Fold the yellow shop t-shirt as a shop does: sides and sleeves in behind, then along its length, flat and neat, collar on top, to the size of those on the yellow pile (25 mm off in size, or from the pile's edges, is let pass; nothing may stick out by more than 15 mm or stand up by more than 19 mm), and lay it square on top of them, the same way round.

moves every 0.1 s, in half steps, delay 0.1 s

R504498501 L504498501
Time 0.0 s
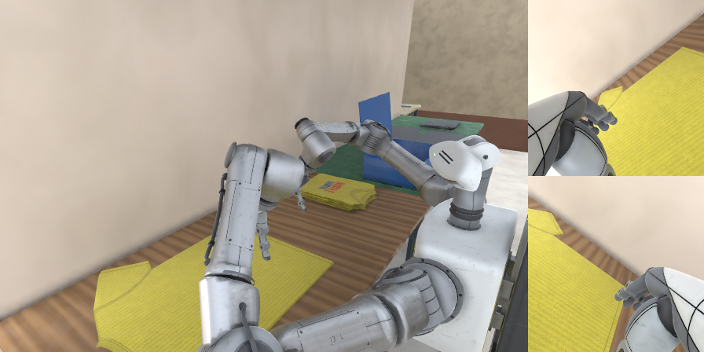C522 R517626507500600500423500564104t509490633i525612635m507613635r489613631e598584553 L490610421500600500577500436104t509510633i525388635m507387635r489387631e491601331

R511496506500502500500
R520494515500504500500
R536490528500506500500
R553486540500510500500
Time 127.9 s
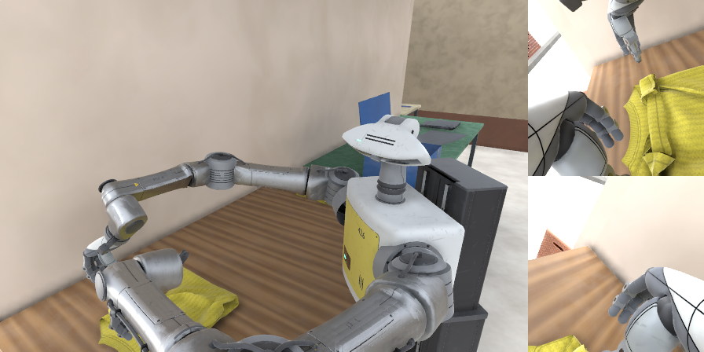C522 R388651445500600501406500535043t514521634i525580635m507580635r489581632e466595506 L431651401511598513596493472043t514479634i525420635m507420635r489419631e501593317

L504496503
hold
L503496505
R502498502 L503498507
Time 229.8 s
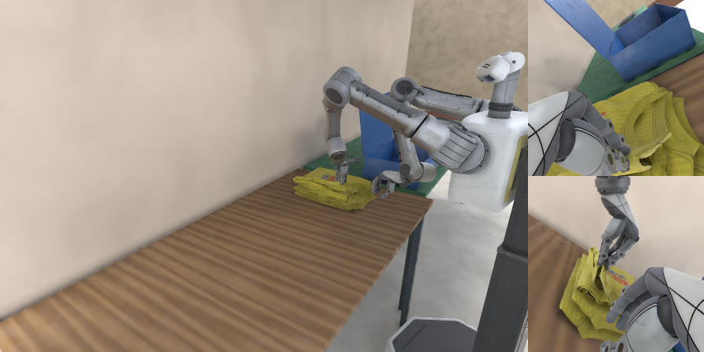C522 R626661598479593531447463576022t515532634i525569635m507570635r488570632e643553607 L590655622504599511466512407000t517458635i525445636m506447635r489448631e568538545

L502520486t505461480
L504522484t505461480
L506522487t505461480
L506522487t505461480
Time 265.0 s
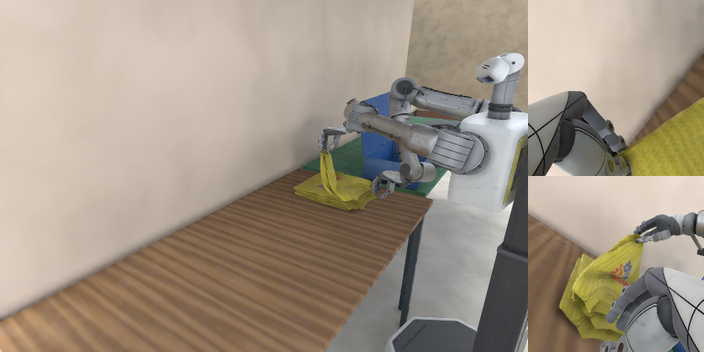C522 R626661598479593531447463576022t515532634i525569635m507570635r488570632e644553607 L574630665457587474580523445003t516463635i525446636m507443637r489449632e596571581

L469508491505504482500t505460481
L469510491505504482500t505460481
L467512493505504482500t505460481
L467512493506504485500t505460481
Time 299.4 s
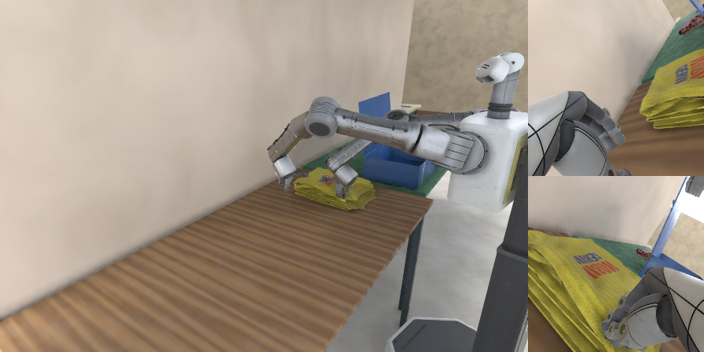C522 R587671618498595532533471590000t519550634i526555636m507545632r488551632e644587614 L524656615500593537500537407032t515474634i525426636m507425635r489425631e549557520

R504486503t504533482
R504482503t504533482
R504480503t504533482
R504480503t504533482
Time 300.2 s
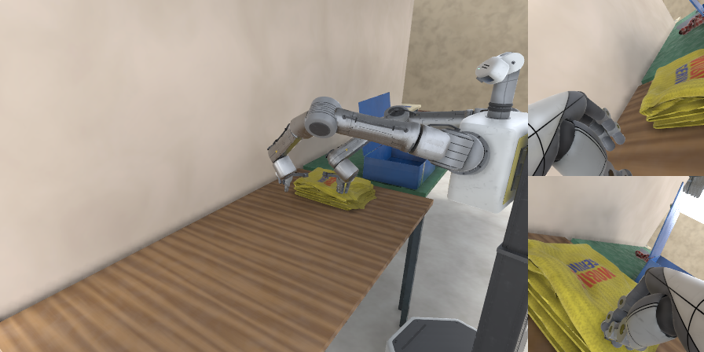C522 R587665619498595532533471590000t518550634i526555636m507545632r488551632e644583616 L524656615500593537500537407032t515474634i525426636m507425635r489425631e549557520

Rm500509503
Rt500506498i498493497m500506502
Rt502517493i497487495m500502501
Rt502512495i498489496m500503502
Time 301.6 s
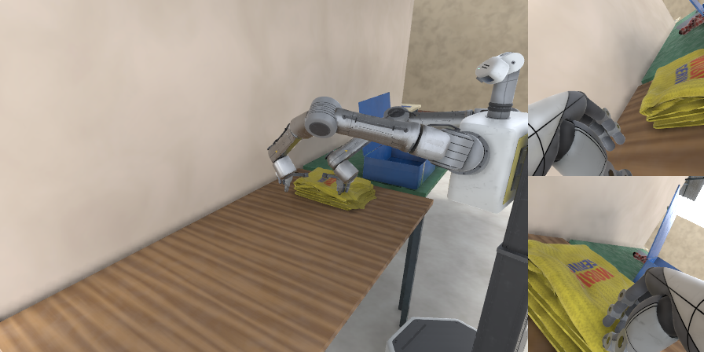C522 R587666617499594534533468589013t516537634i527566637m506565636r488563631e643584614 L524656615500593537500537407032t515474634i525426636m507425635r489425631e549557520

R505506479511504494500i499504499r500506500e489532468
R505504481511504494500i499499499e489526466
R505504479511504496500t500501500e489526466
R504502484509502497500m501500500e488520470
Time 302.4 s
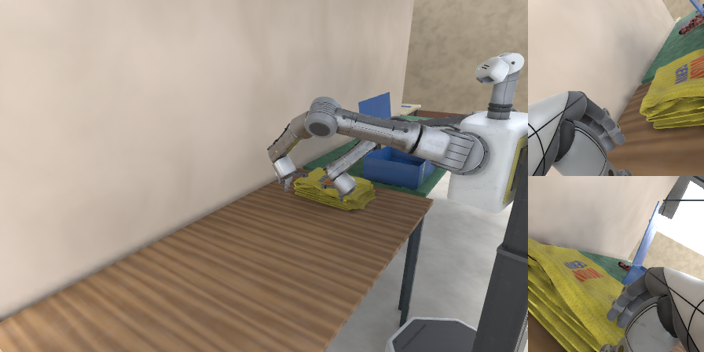C522 R588668611508589546535455582029t515528634i525573635m507573635r488574632e639592603 L524656615500593537500537407032t515474634i525426636m507425635r489425631e549557520

R506520501e503526496
R504518501e505524497
R504516501
R504510501
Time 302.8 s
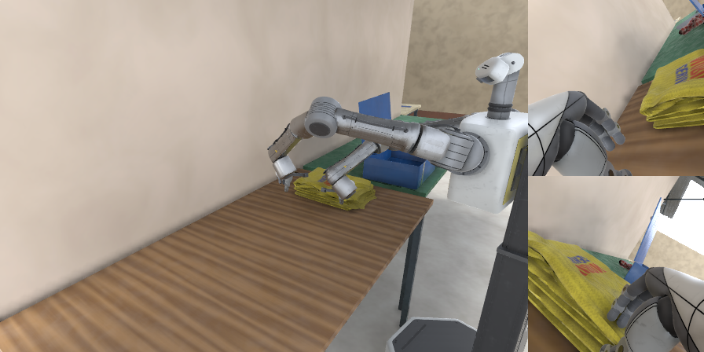C522 R589672611508589546535455582029t515528634i525573635m507573635r488574632e640597603 L524656615500593537500537407032t515474634i525426636m507425635r489425631e549557520

hold
hold
R506500503t500502500i500498500m500498500r500496500
R505498507t501504500i500496500m500496500r500494500
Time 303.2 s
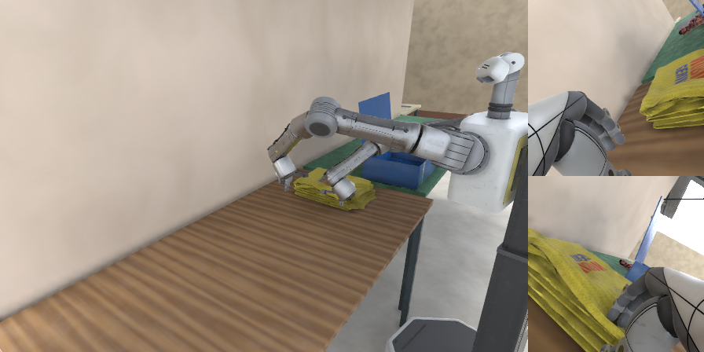C522 R589673611508589546535455582030t515528634i525573635m507574635r488574632e640598603 L524656615500593537500537407032t515474634i525426636m507425635r489425631e549557520

R507496507
R507496507t501503501i500496501m500496501r500494500
R507496507t500503501i500496501m500497501r500494500
R505496507t501504500i500495500m500497501r500494500
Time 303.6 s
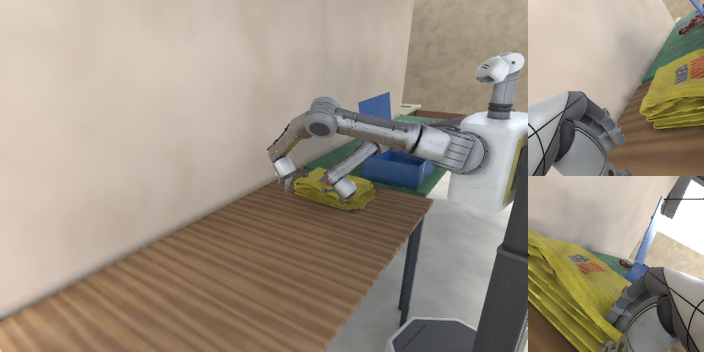C522 R589673612508589546535455582021t515531634i525569635m507569635r488567632e641597605 L524656615500593537500537407032t515474634i525426636m507425635r489425631e549557520

R507496509t501506500i500493500m500496501r500494500
R507496509t501506500i500494500m500496501r500494500
R507496509t501505500i500494500m500496501r500494500
R505498507t501506500i500493500m500496501r500494499
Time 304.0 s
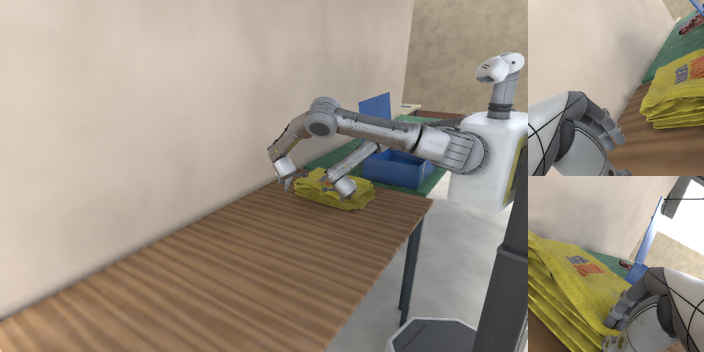C522 R590672614508589546535455582008t516537635i525562636m507562635r488559632e641596606 L524656615500593537500537407032t515474634i525426636m507425635r489425631e549557520

R505498505t501506499i500493499m500496500r500494499
Rt501506499i500492498m500495500
Rt501507499i500493498m500495500
Rt501503500m500495500
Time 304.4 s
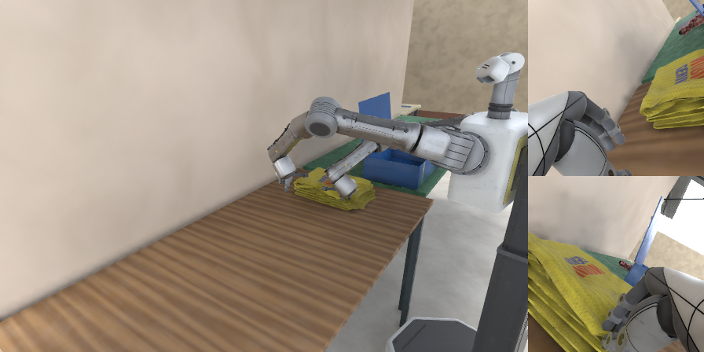C522 R590672615508589546535455582002t517539635i526557636m507559635r488553631e641596607 L524656615500593537500537407032t515474634i525426636m507425635r489425631e549557520

Rt502516495i497491497m499496498
Rt504531487i495484493m499491495
Rt506541480i493479490m499488493
Rt505540481
Rt505539481
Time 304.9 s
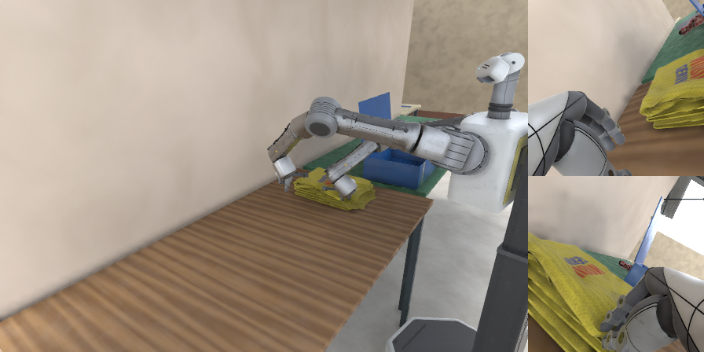C522 R590672615508589546535455582000t517540635i528553636m507558636r488552631e641596607 L524656615500593537500537407032t515474634i525426636m507425635r489425631e549557520

Rt505539481i492480490m498487494
Rt505539481
R502500502t505539481
R504496503498498502500t505539481i493479490
R506488503496498501500t505539481
R506482503495498503500t505539481r500499500
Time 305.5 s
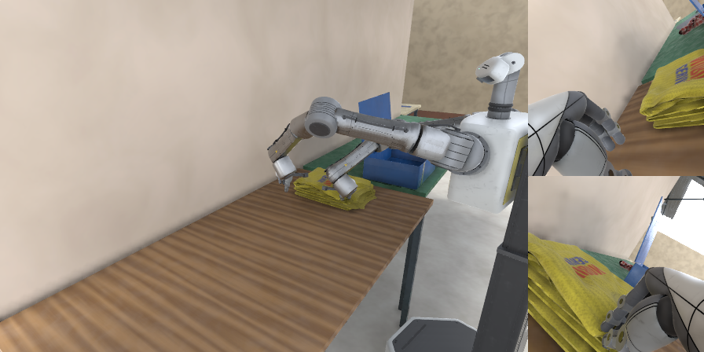C522 R590671615507589545534455582000t517541635i526555636m506558636r488552631e642595608 L524656615500593537500537407032t515474634i525426636m507425635r489425631e549557520

R505480505495498503500t505539481
R504478503495496503500t505539481
R504478503495496503500t505539481
R504480503495498503500t505539481
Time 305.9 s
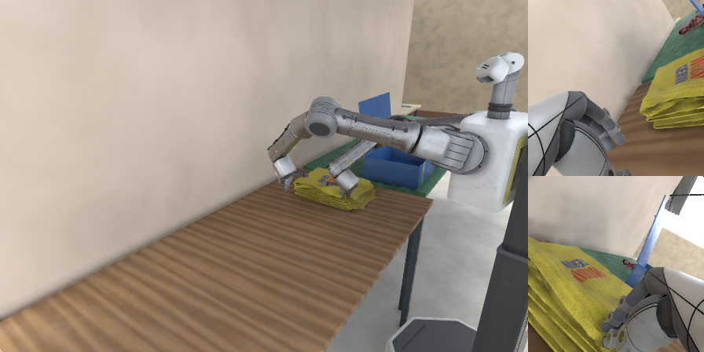C522 R590668616504590542533459585000t517541635i526555636m506557636r488551631e643591612 L524656615500593537500537407032t515474634i525426636m507425635r489425631e549557520

R504484503t505539481
R504490503498500502500t505539481
Rt505539481
Rt505539481
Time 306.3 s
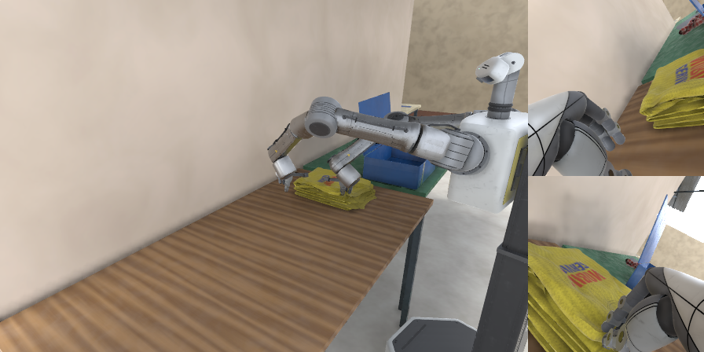C522 R590665616502591540533461586000t517541635i526555636m506557636r488551631e644589614 L524656615500593537500537407032t515474634i525426636m507425635r489425631e549557520

Rt505539481
Rt505539481
R504496501t505539481e495494493
R504492501498498500500t505539481e496488497
R502486502498496502500t505539481e500478502
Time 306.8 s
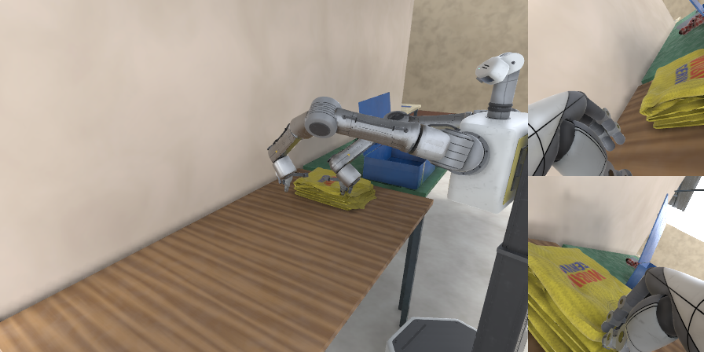C522 R590665616502592540533462586000t517541635i526555636m506557636r488551631e644588614 L524656615500593537500537407032t515474634i525426636m507425635r489425631e549557519

R499476506497496504500t505539481e501466504
R500470510495494503500t505539481e501456506
R500466512493494503500t505539481e503452509
R500464514493494503500t505539481e507448509
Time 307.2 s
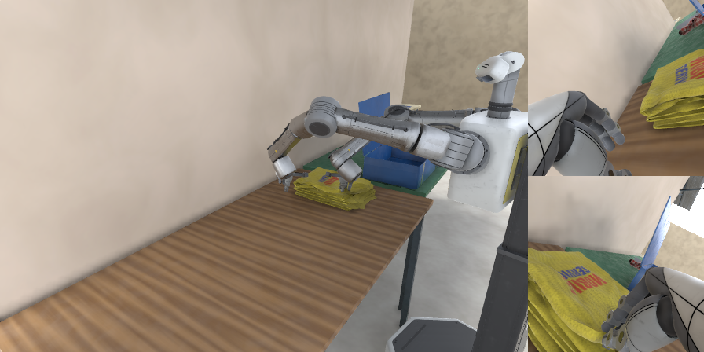C522 R590661617499593538531464588000t517541635i526555636m506557636r488551631e644580616 L524656615500593537500537407032t515474634i525426636m507425635r489425631e549557520

R502462516493494503500t505539481e507444507
R504466515495492503500t505539481
R502466516495492503500t505539481
R503468519497490504500t505539481
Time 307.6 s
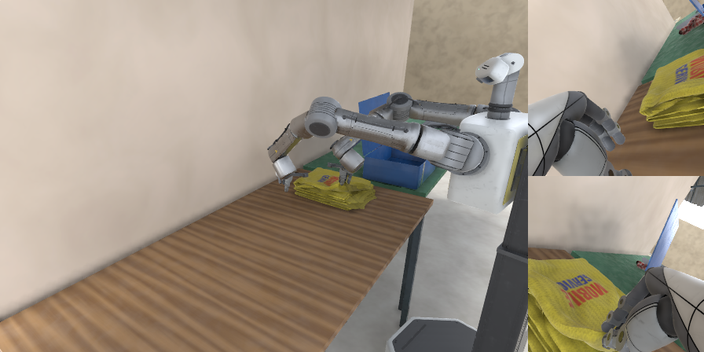C522 R589653620495594534527469591000t517541635i526555636m506557636r488551631e646569618 L524656615500593537500537407032t515474634i525426636m507425635r489425631e549557519

R505468521497490504500t505539481
R507468523497490504500t505539481
R506470525499490504500t505539481
R506472525499490504500t505539481
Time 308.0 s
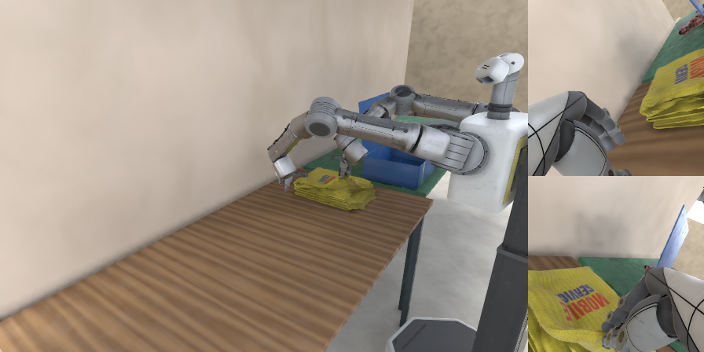C522 R589647625490595531521471594000t517541635i526555636m506557636r488551631e651562624 L524656615500593537500537407032t515474634i525426636m507425635r489425631e549557519

R506472525500490502500t505539481
R504474527500490502500t505539481
R506476529502490502500t505539481
R506478529502490500500t505539481
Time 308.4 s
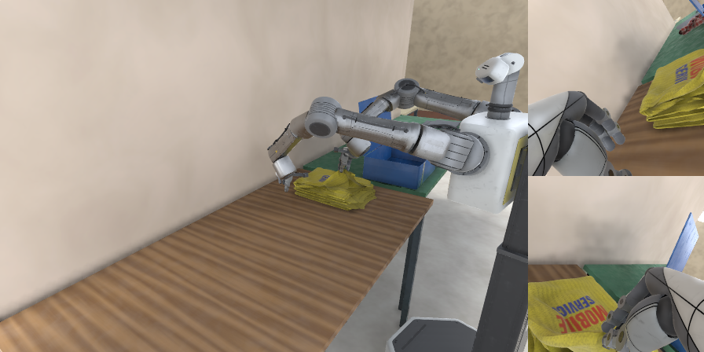C522 R590641630486594530514472595000t517541635i526555636m506557636r488551631e656556629 L524656615500593537500537407032t515474634i525426636m507425635r489425631e549557519

R506480529500490500500t505539481
R504482529500490502500t505539481
R505486523500492502500t505539481
R506490517502494500500t505539481
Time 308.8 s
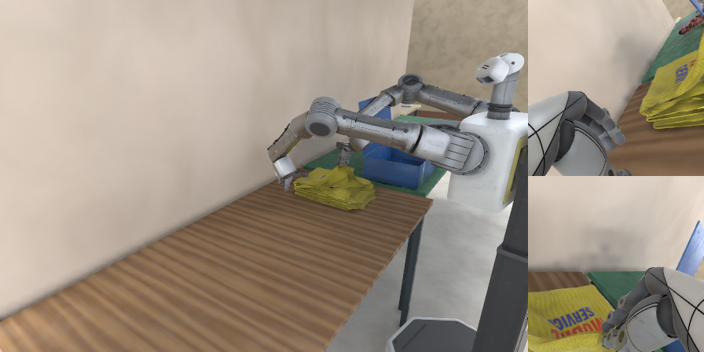C522 R590637637483594529507471596000t517541635i525555636m506557636r488551631e661552633 L524656615500593537500537407032t515474634i525426636m507425635r489425631e549557519

Rt505539481
Rt505539481
Rt505539481
Rt505539481
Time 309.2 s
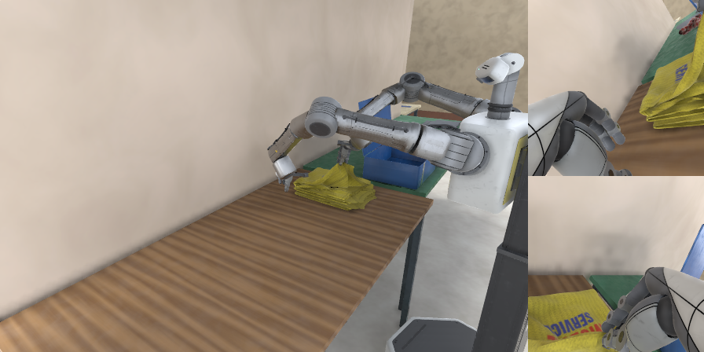C522 R590636639482594530504471595000t517541635i525555636m506557636r488551631e663551634 L524656615500593537500537407032t515474634i525426636m507425635r489425631e549557519

Rt505539481
Rt505539481
Rt505539481
Rt505539481 Lt501495500i501492501m500498501
Rt505539481 Lt504478499i502471499m500481504r499491502
Rt505539481 Lt509451489i503442487m500457502r498475502
Rt505539481 Lt513434472i502439477m499426484r495443492
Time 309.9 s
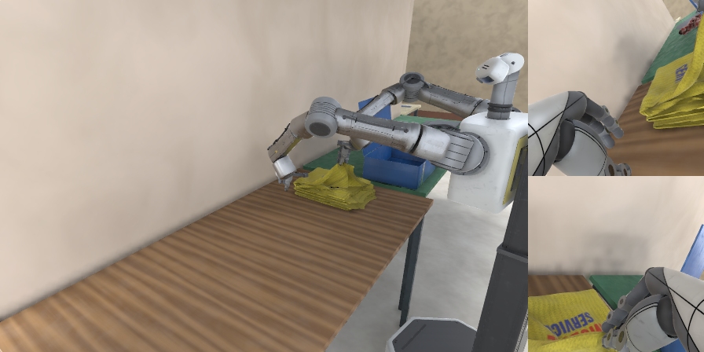C522 R590636639482594530504471595000t517541635i525555636m506557636r488551631e663551634 L524656615500593537500537407035t517461634i526406636m507413639r489419632e549557519

Rt505539481 Lt512444468i501457477m498432473r493433476
Rt505539481 Lt507471480i500480485r495453477
Rt505539481 Lt502492493i500491492m499486487r497480485
Rt505539481 Lt501495495i501493493m500495494r499492492
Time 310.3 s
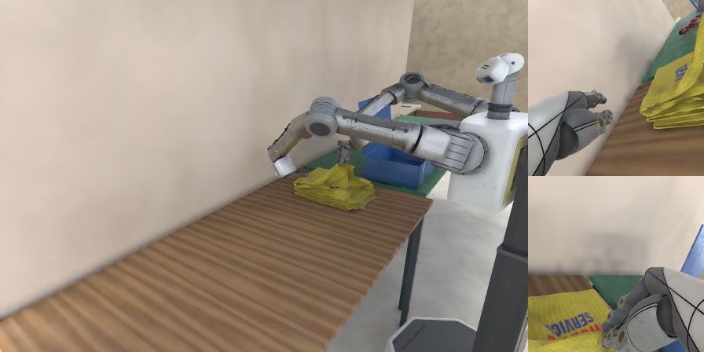C522 R590636639482594530504471595000t517541635i525555636m506557636r488551631e663551634 L524656615500593537500537407039t529399605i528351611m505337614r482350612e549557519

Rt505539481 Li501495494r499495494
R504496503498498500500t505539481 L507500495498502500500
R503496505t505539481 L513504492496504499500
R503494507498494500500t505539481 L522506487494508501500
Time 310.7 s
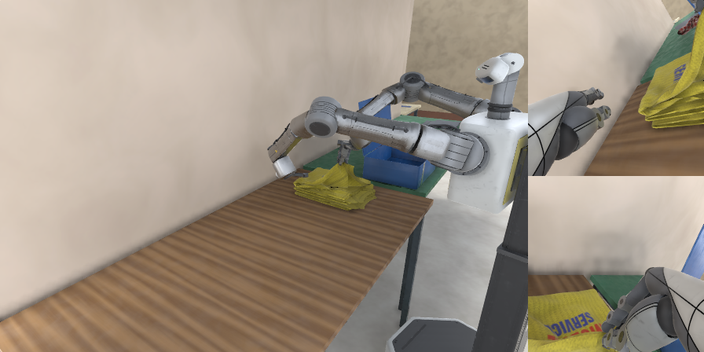C522 R590636640482594529503471596000t517541635i525555636m506557636r488551631e663551634 L524656614501593536499536407039t530395601i529345605m505334610r481344605e549557520

R503492509498492498500t505539481 L529510480491512503500
R502488510498490498500t505539481 L534512477490514502500
R502488512498490498500t505539481 L535512479488516502500
R502490512498490498500t505539481 L535512481488516502500
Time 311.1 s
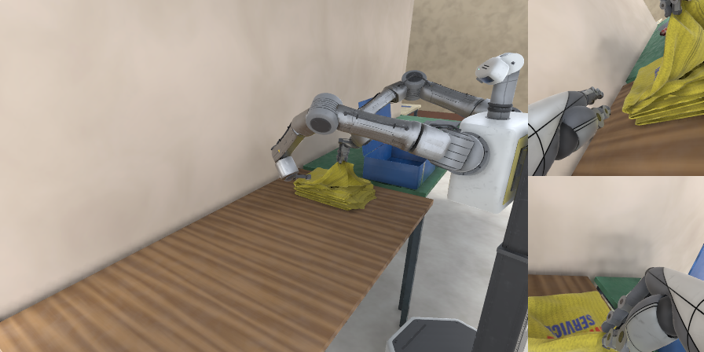C522 R590635641482595527498472596000t517541635i525555636m506557636r488551631e665549636 L529659610502595531491531405039t530395601i529345604m505334610r481344605e550555521

R502490512497490495500t505539481 L535510483488516502500
R503492509496492497500t505539481 L533512483486516502500
R503492507498494500500t505539481 L531508484486516502500
Rt505539481 L530506486488516502500
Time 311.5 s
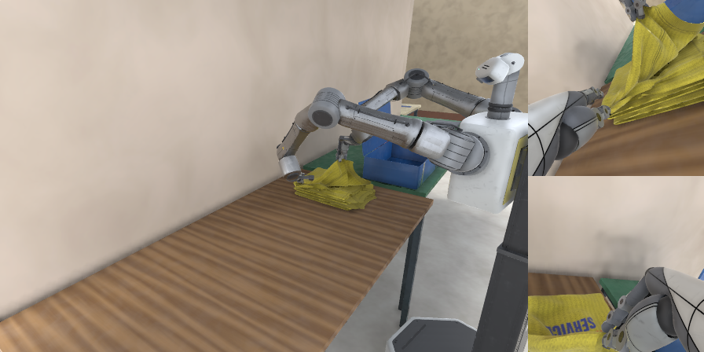C522 R590633644483596524490475596000t517541635i525555636m506557636r488551631e669548638 L537662606504598521478521405039t530395601i529345604m505334610r481344605e552551525

Rt505539481 L528506490488516502500
Rt505539481 L527506492488516502500
Rt505539481 L527504496487516504500
Rt505539481 L529502498489516506500
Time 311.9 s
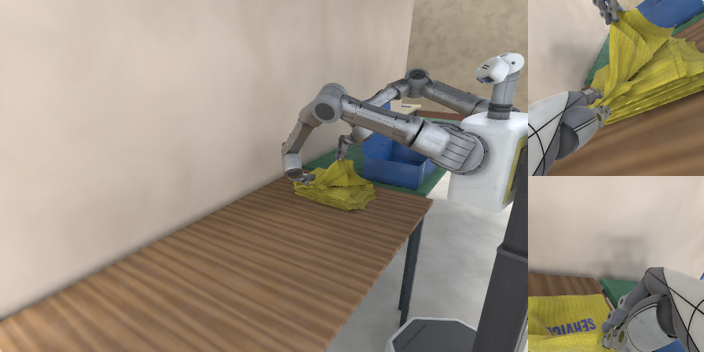C522 R590633644483596523489475596000t517541635i525555636m506557636r488551631e669547639 L542664603504599513468513406039t530395601i529345604m505334610r481344605e556548532

Rt505539481 L531502499489516506500
Rt505539481 L530502502489518504500
Rt505539481 L529502506489518504500
Rt505539481 L527502506489516506500
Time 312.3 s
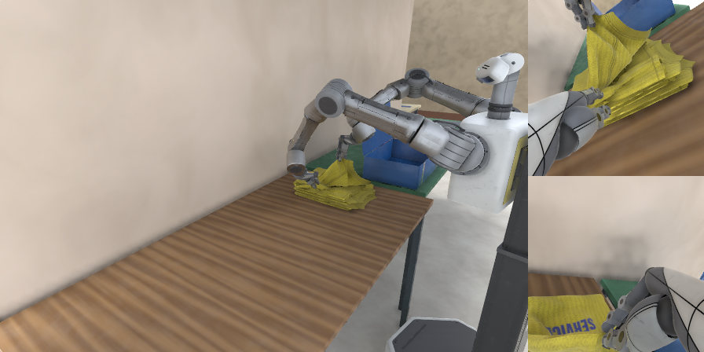C522 R590633644483596523489475596000t517541635i525555636m506557636r488551631e669547639 L548665603501600503454503411039t530395601i529345604m505334610r481344605e560546539

Rt505539481 L525500508491514505500
Rt505539481 L521498507493512505500
Rt505539481 L515498506493510503500
Rt505539481 L512498504
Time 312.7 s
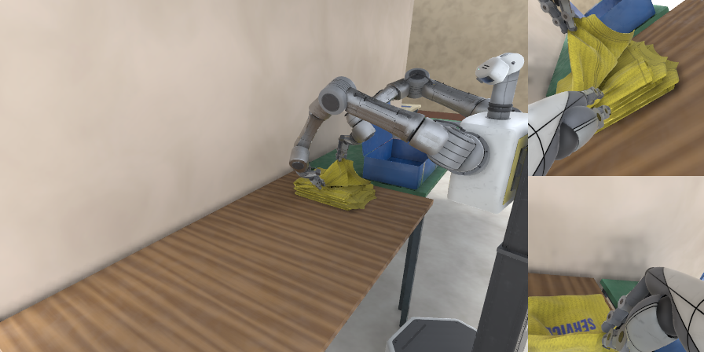C522 R590633644483596523489475596000t517541635i525555636m506557636r488551631e669547639 L552666605497600497445496417039t530395601i529345604m505334610r481344605e564544545

Rt505539481
Rt505539481
Rt505539481
Rt505539481
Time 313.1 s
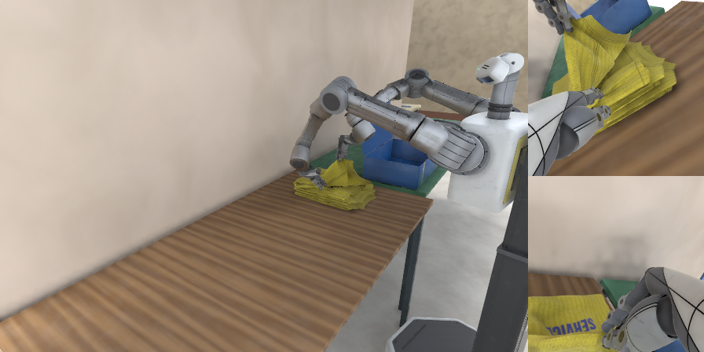C522 R590633644483596523489475596000t517541635i525555636m506557636r488551631e669547639 L553666605497600496444495417039t530395601i529345604m505334610r481344605e565544546

Rt505539481 L506498503
Rt505539481 L509498507
Rt505539481 L514498514
Rt505539481 L521500521
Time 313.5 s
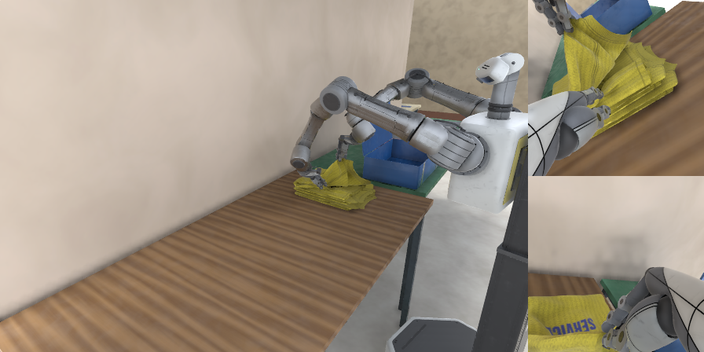C522 R590633644483596523489475596000t517541635i525555636m506557636r488551631e669547639 L554666606497600496444495417039t530395601i529345604m505334610r481344605e566544547

Rt505539481 L525502524
Rt505539481 L525504524
Rt505539481 L525508524
Rt505539481 L524510526
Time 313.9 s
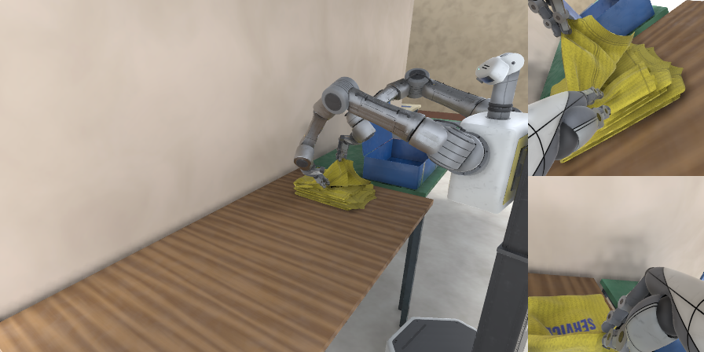C522 R590633644483596523490475596000t517541635i525555636m506557636r488551631e669547639 L559667611497600496444495417039t530395601i529345604m505334610r481344605e568545551

Rt505539481 L522512526
Rt505539481 L519514523
Rt505539481 L516518515
Rt505539481 L511522508
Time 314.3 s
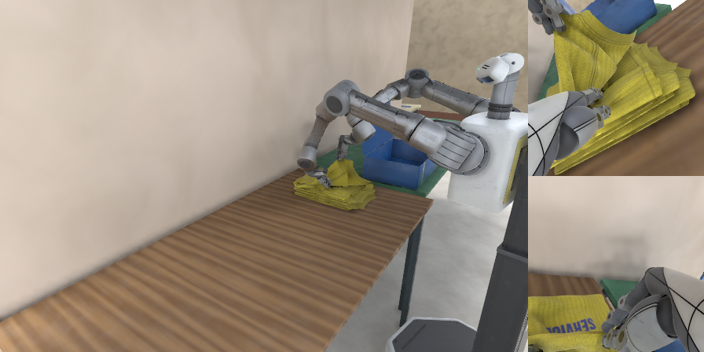C522 R590633644483596523489475596000t517541635i525555636m506557636r488551631e669547639 L563670617498600495444495417039t530395601i529345604m505334610r481344605e570548555

Rt505539481 L505522505
Rt505539481 L504518503
Rt505539481 L504510501
Rt505539481 L506504501
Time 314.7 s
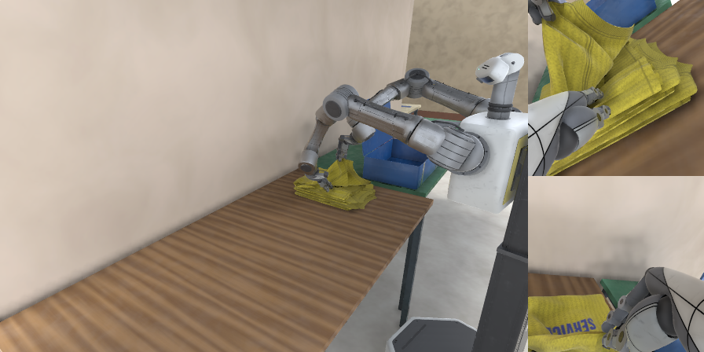C522 R590633644483596523489475596000t517541635i525555636m506557636r488551631e669547639 L563675618498600496444495417039t530395601i529345604m505334610r481344605e570552557

Rt505539481 L510502503
Rt505539481 L511500508r500500501
Rt505539481 L513498510
Rt505539481 L515496510
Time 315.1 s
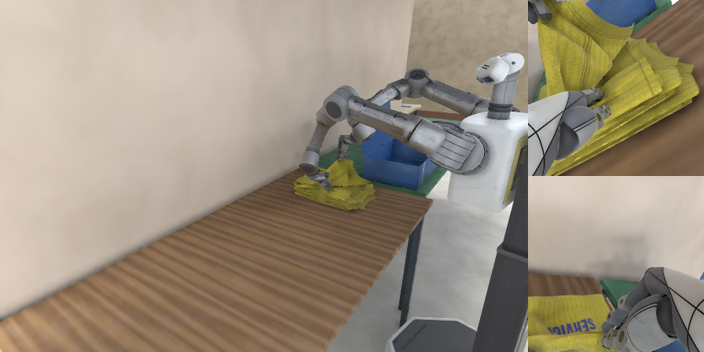C522 R590633644483596523489475596000t517541635i525555636m506557636r488551631e669547639 L565676619498600496444495417040t530395601i529345604m505334610r481343605e571553558

Rt505539481 L515494510
Rt505539481 L515494510
Rt505539481 L515496508
Rt505539481 L513498508
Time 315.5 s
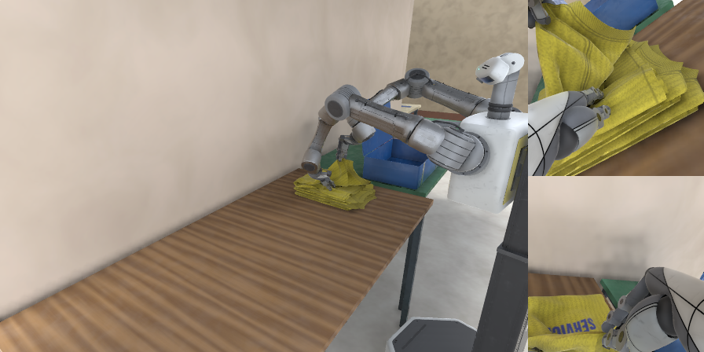C522 R590633644483596523490475596000t517541635i525555636m506557636r488551631e669547639 L567675621498600496444495417039t530395601i529345604m505334610r481343606e573553560

Rt505539481 L511498508
Rt505539481 L511496508
Rt505539481 L509496505
Rt505539481
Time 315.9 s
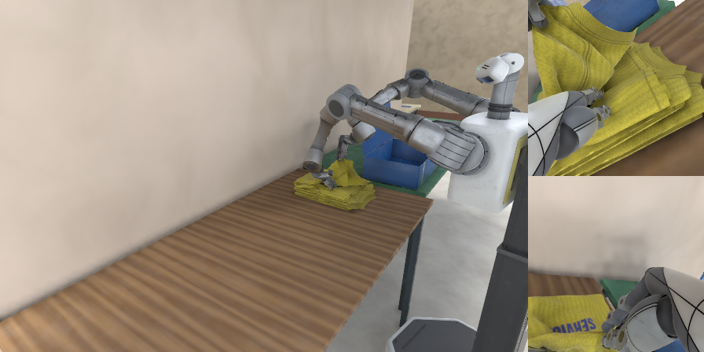C522 R590633644483596523489475596000t517541635i525555636m506557636r488551631e669547639 L570675623498600496444495417039t530395601i529345604m505334610r481343606e574553561

Rt505539481
Rt505539481 L502498498
Rt505539481
Rt505539481
Rt505539481
Rt505539481 L501492496
Rt505539481 L497486491
Rt505539481 L492480487
